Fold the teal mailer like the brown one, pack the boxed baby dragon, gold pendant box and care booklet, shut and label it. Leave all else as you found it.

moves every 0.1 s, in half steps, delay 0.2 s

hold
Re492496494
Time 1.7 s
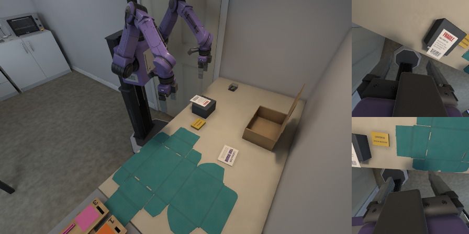C543 R482627408500600500461500408094e447542477 L534635494500600500461500408094e496547561

Re479488482
Re469484474
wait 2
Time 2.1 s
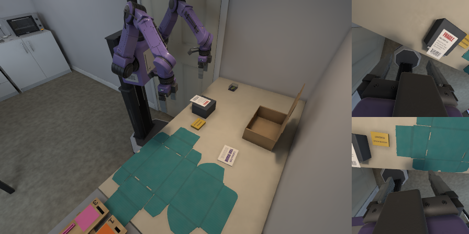C543 R482627408500600500461500408094e446541477 L534635494500600500461500408094e496547561

hold
hold
hold
hold
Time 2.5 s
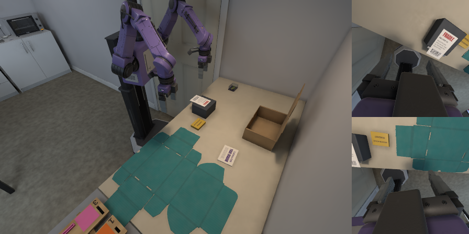C543 R482627407500600500461500408094e443540474 L534635494500600500461500408094e496547561

hold
B502500496
B506500488
B512500476
R500502498 B518499464
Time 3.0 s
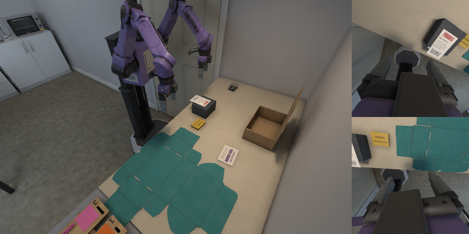C543 R481627407500600500461500408094e443540474 L534635493500600500461500408094e497547561

L501502496 B524499453
R499502496 B529499444
L499500496 B533498436
R500500498 B536498428
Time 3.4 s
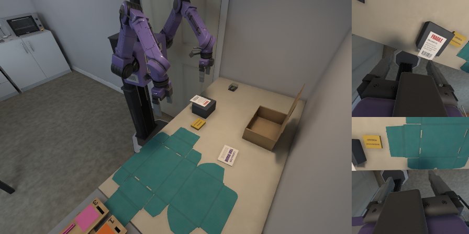C543 R475627399500600500452500412094e443540469 L535635480500600500452500412094e505547551

B538497424
B540497422
R498500499 B541497420
L498500499 B541497421
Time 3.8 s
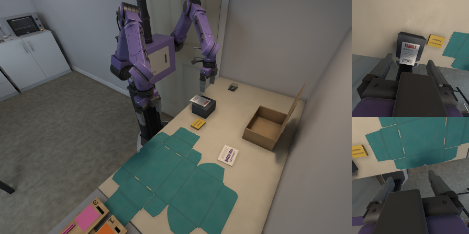C543 R456627382500600500433500426094e441539456 L534635446500600500433500426094e522547518

R498500500 B540497421
B538497425
B536497430
B532498437
